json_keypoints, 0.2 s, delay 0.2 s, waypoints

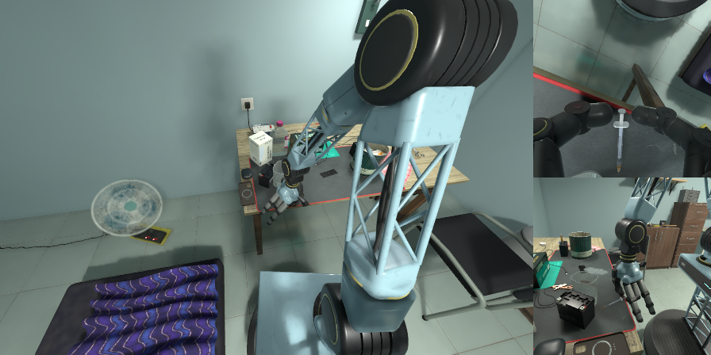R 496 119 753, 0 1 -100, -56 83 1, 20, tips 0 -22 157, 30 125 157, 0 20 160, -30 123 158. Base. Head 2 48. Camera 19 206 1496, 67 2 -74, 3 -100 0
{"arm": {"points": [496.7, 116.9, 873.3, 507.3, 102.2, 753.0, 485.3, 135.1, 753.5], "thumb": [0.0, -22.5, 157.3], "index": [30.3, 125.0, 156.5], "middle": [0.0, 20.5, 159.8], "ring": [-30.3, 123.4, 158.2]}, "base": [0.0, 0.0, 0.000], "head": [0.034, 0.839]}

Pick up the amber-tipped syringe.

{"arm": {"points": [496.7, 116.8, 872.8, 505.2, 105.2, 752.6, 487.3, 132.0, 753.0], "thumb": [0.0, -18.5, 157.3], "index": [30.3, 124.7, 157.0], "middle": [0.0, 15.5, 159.8], "ring": [-30.3, 126.3, 156.0]}, "base": [-0.1, 0.0, 0.000], "head": [0.035, 0.839]}
